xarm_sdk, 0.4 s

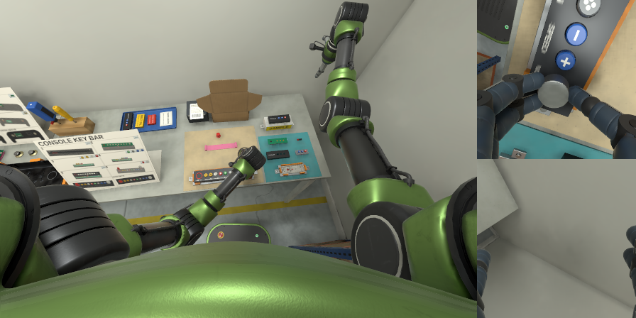R 858 -358 368, 70 -12 -71, 70 -12 71, 126, tips 0 -75 146, 12 74 147, -12 74 147. L 440 -28 52, -7 -2 -100, 92 39 -8, 21, tips 0 18 145, 12 -20 146, -12 -20 146. Camera 96 0 895, 43 1 -90, 2 -100 0
right.set_servo_cartesian([858.2, -357.8, 367.8, 134.9, -0.1, 80.1])
right.set_gripper_position(850)
right.move_thumb(0.0, -74.9, 145.6)
right.move_index(11.5, 73.7, 146.7)
right.move_middle(-11.5, 73.7, 146.7)
left.set_servo_cartesian([440.2, -28.1, 52.4, -175.7, -0.4, 112.8])
left.set_gripper_position(140)
left.move_thumb(0.0, 18.2, 144.8)
left.move_index(11.5, -19.7, 145.8)
left.move_middle(-11.5, -19.5, 145.8)

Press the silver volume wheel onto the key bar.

right.set_servo_cartesian([858.4, -357.7, 367.7, 134.9, -0.1, 80.1])
right.move_thumb(0.0, -74.8, 145.6)
right.move_index(11.5, 73.6, 146.8)
right.move_middle(-11.5, 73.6, 146.8)
left.set_servo_cartesian([440.7, -28.5, 52.2, -175.7, -0.3, 112.8])
left.set_gripper_position(191)
left.move_thumb(0.0, 22.6, 145.0)
left.move_index(11.5, -24.1, 146.0)
left.move_middle(-11.5, -23.7, 145.9)
